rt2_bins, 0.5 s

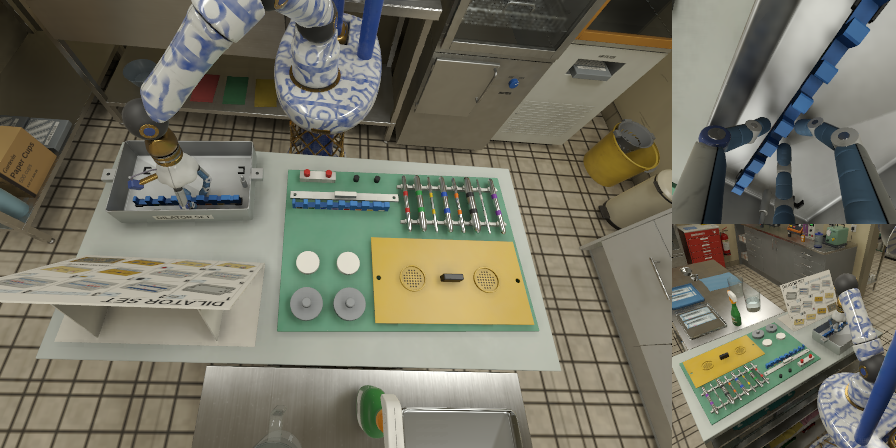R 509 -266 26, 9 3 -100, -98 -18 -9, 30, tips 0 -26 146, 19 12 147, -18 10 146. Base. Camera 871 78 732, -42 4 -91, -8 99 8

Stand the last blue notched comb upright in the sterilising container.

0 127 129 146 128 128 130 199 128 128 128 128 127 128 127 128 128 128 128 128
